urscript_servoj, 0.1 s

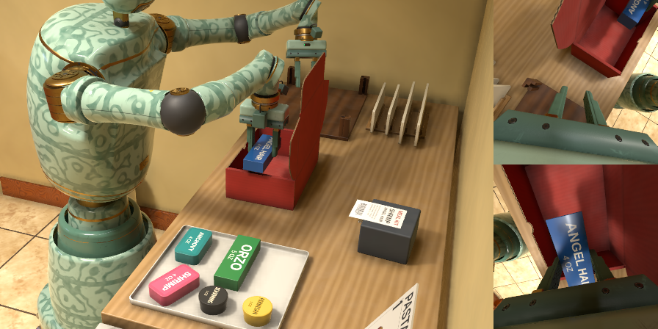R joints 112 20 -92 95 133 -111 24, 512 -53 120, 0 -1 -100, 100 -6 0, 50. L joints 89 57 -53 98 136 -115 5, 553 270 178, 13 -41 -90, -96 -29 0, 32. Torso joints 208. Base. Camera 830 -1368 832, -23 84 -49, 96 27 2
servoj([1.9523, 0.3513, -1.5988, 1.6638, 2.3175, -1.9303, 0.4268]) # right
rq_move(138) # right
servoj([1.5456, 0.9886, -0.9224, 1.7022, 2.3807, -1.9987, 0.0878]) # left
rq_move(181) # left
set_torso([0.208])
set_base([0.000, 0.000, 0.0000])

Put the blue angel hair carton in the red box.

servoj([1.9358, 0.2164, -1.6033, 1.5766, 2.2847, -1.8950, 0.4562]) # right
rq_move(161) # right
set_base([0.000, 0.000, 0.0002])
